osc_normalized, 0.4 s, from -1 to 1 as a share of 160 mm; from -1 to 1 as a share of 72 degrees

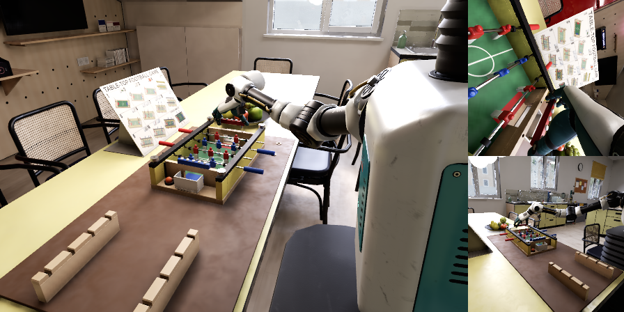R 498 -755 874, -3 -51 -86, 100 3 -5, 96, tips 15 -13 123, 21 100 126, 4 110 124, -12 97 121, -28 98 106. Base. Camera 142 310 1286, 28 -85 -45, -95 -31 0

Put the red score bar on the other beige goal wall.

[-0.004, -0.003, -0.043, 0.000, 0.000, 0.000, -0.84, 0.000, 0.000, 0.000, 0.000, 0.000, 0.000, 0.000, 0.000, 0.000, 0.000, 0.000, 0.000, 0.000, 0.000, 0.000, 0.000, 0.000, 0.000]
